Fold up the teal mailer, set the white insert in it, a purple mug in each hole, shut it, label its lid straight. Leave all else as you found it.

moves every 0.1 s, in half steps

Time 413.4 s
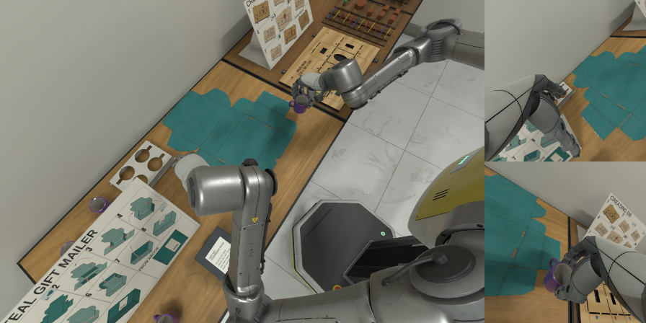C566 R550678395501600500439501579047t513519634i525582636m507582636r489575631e648627407 L471637298500600500569500427103t509510633i525388635m507387635r489387631e502648218

R425496575500470503500t502528493e472464514
R425496575501470504500t502528493e464470509
R424496574501470504500t502528493e456472506
R427498574500472503500t502528493e450472503
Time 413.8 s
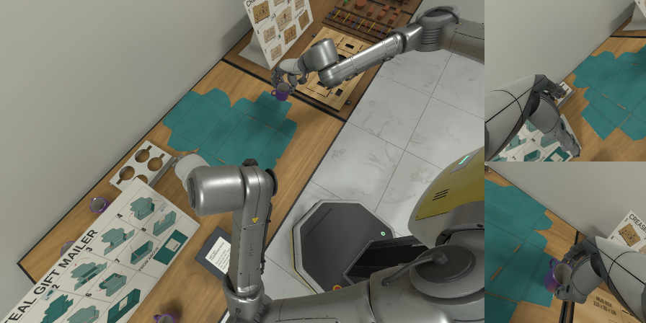C566 R532678411501600500423501563047t513519634i525582636m507582636r489575631e640619410 L471637298500600500569500427103t509510633i525388635m507387635r489387631e502648218

R425498575500472503500t501528493e443472499
R424498574501470504500t501528493e431472495
R425498575503470503500t501528493
R427496574501472501500t501528493
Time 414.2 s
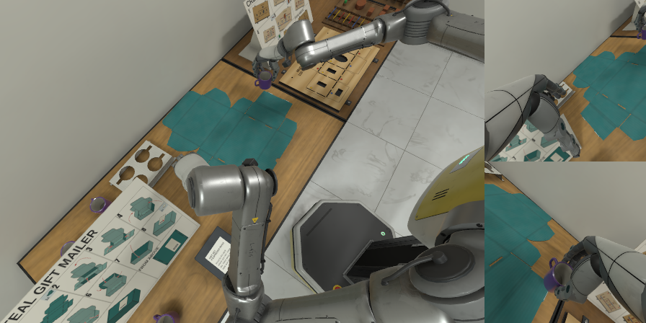C566 R515678427501600499410501544047t513519634i525582636m507582636r489575631e625612409 L471637298500600500569500427103t509510633i525388635m507387635r489387631e502648218

R434504567500476503500t501528493
R444514557501480504500t501528493
R463528539503486503500t501528493
R484538518t501528493
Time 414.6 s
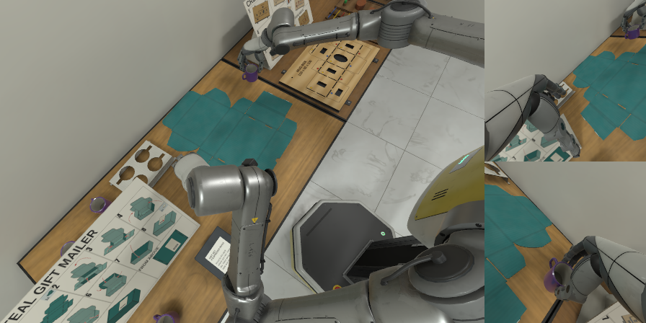C566 R502682439501600498405501530047t513519634i525582636m507582636r489575631e606610401 L471637298500600500569500427103t509510633i525388635m507387635r489387631e502648218

R500540506504498501500t501528493
R506534500t501528493
R506526497t501528493
R504520499t501528493
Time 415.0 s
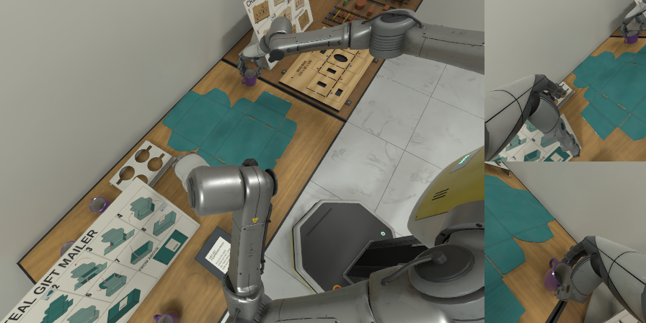C566 R502690440500600500404500529047t513519634i525582636m507582636r489575631e603614397 L471637298500600500569500427103t509510633i525388635m507387635r489387631e502648218

R503512497t501528493
Rt501528494
Rt501528493
Rt501528493
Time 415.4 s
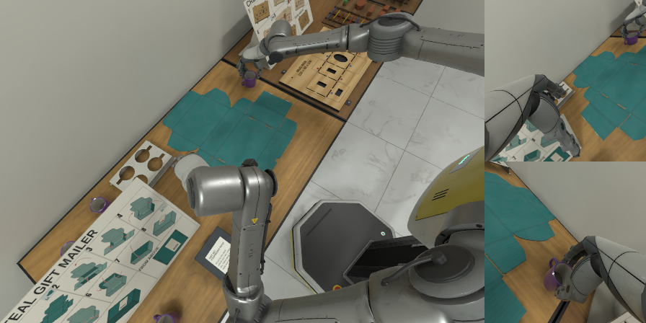C566 R502691440500600500404500529047t513519634i525582636m507582636r489575631e602615395 L471637298500600500569500427103t509510633i525388635m507387635r489387631e502648218

Rt501528493
Rt500514498i499491499m500495499
Rt500500501i500500501m500499500
Rt500499500i500501500m500501500r500501500
hold
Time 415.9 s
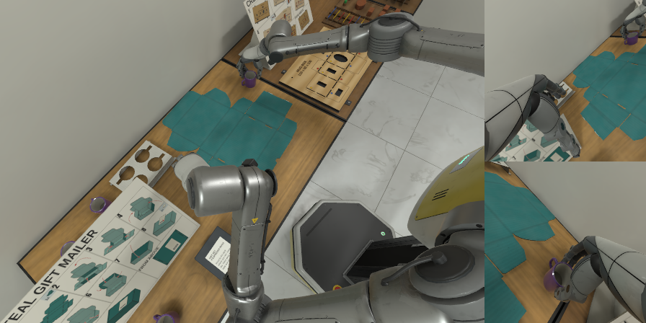C566 R502692440500600500404500529051t513516634i525584636m507583636r489576631e602615395 L471637298500600500569500427103t509510633i525388635m507387635r489387631e502648218

Rt500500499i500501500m500501500r500502500
R504498499i500501500m500501500r500502500
Rt499496500i500505500m500505500r500505500
Rt499493500i500507500m500508500r500512500
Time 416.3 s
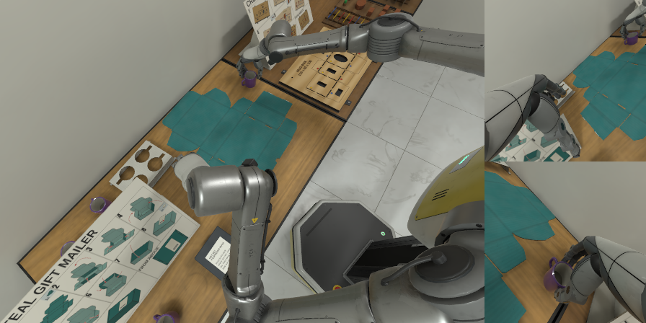C566 R502692440500600500404500529057t513514634i525587636m507587636r489580631e601615395 L471637298500600500569500427103t509510633i525388635m507387635r489387631e502648218

Rt499491500i500509500m500509500r500514500
Rt499491500i500509500m500510500r500515500
Rt499491500i500510499m500510499r500513500
Rt499491500i500510499m500510499r500512500
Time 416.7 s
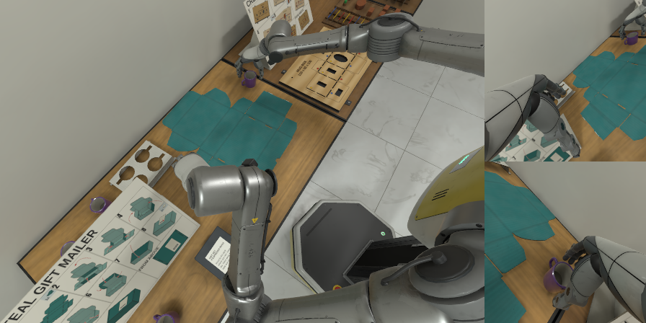C566 R502692440500600500404500529081t511502634i525600636m507600635r489600632e601615395 L471637298500600500569500427103t509510633i525388635m507387635r489387631e502648218

Rt498490500i500510500m500510500r500511500
Rt498490499i500509500m500511500r500510500
Rt499493499i499504500r500508500
Ri500503499
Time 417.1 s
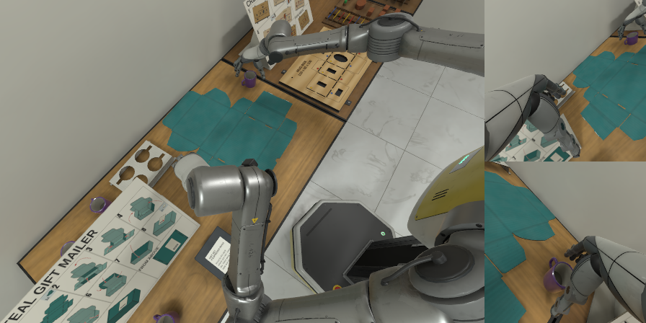C566 R502692440500600500404500529104t509491633i525610635m507612635r489612632e601615395 L471637298500600500569500427103t509510633i525388635m507387635r489387631e502648218

hold
hold
Ri500501500
hold
